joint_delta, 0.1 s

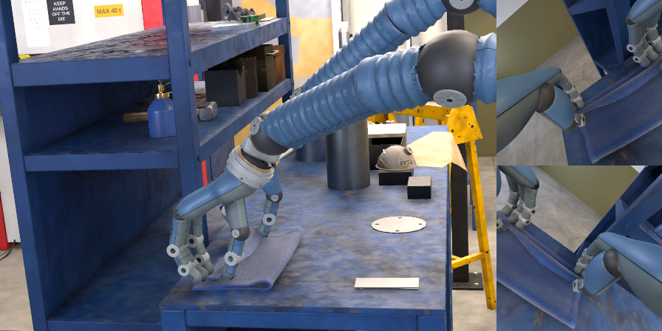R joints 112 -8 -22 65 74 -23 -63, 930 -306 40, 1 0 -100, 100 10 1, 22, tips 26 51 198, 37 99 200, 7 99 199, -22 99 194. L joints 98 -5 49 43 96 40 -129, 943 -47 40, 2 0 -100, -99 11 -2, 23, tips 26 -50 198, 37 -99 200, 7 -99 200, -22 -100 194. Torso joints 327. Camera 479 1440 600, 24 -94 -22, -97 -23 -8

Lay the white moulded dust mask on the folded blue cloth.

R511540569511565561377499t500500500i500500500m500500500r500500500 L510499467522452456571499t500500500i500500500m500500500r500501500
